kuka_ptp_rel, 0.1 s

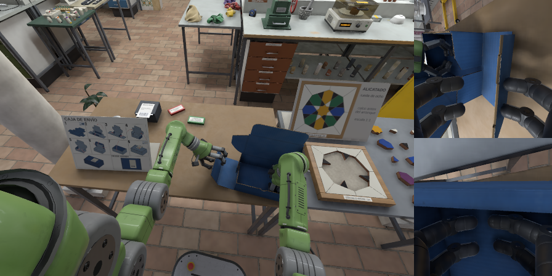R joints 1 -8 36 71 32 -105 -146, 529 -208 9, 21 -2 -98, -98 4 -21, 11, tips 18 -13 131, 18 13 131, -18 21 135, -18 -13 130. L joints 6 -1 55 30 86 -113 -62, 528 52 76, -3 -76 -65, 3 65 -76, 44, tips 19 30 131, 18 -30 131, -18 -29 131, -18 30 131. Torso joints 755. Base. Camera 106 18 795, 60 14 -79, 22 -97 0

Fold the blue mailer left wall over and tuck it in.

R: SET_middle({middle_x 0.0, middle_y -1.7, middle_z -0.5})
L: PTP_REL {A1 0.31, A2 0.38, A3 -0.48, A4 -0.41, A5 1.03, A6 -0.10, A7 -0.50}
L: GRIP(43.6)
L: SET_thumb({thumb_x -1.0, thumb_y -0.3, thumb_z 0.1})
